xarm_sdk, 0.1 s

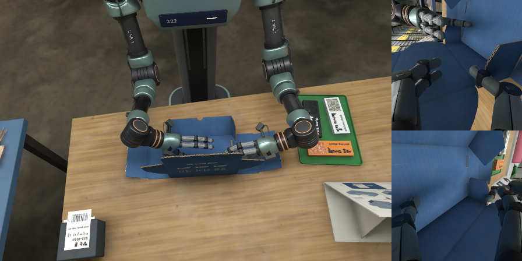R 511 -19 73, 4 76 -64, 1 64 76, 126, tips 0 -71 147, 12 74 147, -12 74 147. L 564 100 115, 13 -92 -38, -4 38 -93, 45, tips 0 30 144, 12 -33 146, -12 -33 146. Base. Camera 853 8 922, -44 -3 -90, 5 100 -5
right.set_servo_cartesian([511.4, -19.3, 72.6, 130.1, 0.7, 177.9])
right.set_gripper_position(850)
right.move_thumb(0.0, -71.2, 146.6)
right.move_index(11.5, 73.8, 146.7)
right.move_middle(-11.5, 73.8, 146.7)
left.set_servo_cartesian([563.6, 100.2, 115.5, -112.2, 0.7, -172.2])
left.set_gripper_position(305)
left.move_thumb(0.0, 29.7, 144.4)
left.move_index(11.5, -32.6, 146.4)
left.move_middle(-11.5, -32.6, 146.4)
base.move(0.0, 0.0, 0.0)

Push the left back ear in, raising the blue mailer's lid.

right.set_servo_cartesian([510.0, -19.4, 54.1, 128.1, 0.0, 178.1])
right.move_thumb(0.0, -100.4, 130.0)
right.move_index(11.5, 73.6, 146.8)
right.move_middle(-11.5, 73.6, 146.8)
left.set_servo_cartesian([549.4, 100.0, 101.1, -111.9, 0.0, -172.1])
left.set_gripper_position(367)
left.move_thumb(0.0, 39.1, 146.4)
left.move_index(11.5, -32.9, 146.5)
left.move_middle(-11.5, -32.9, 146.5)
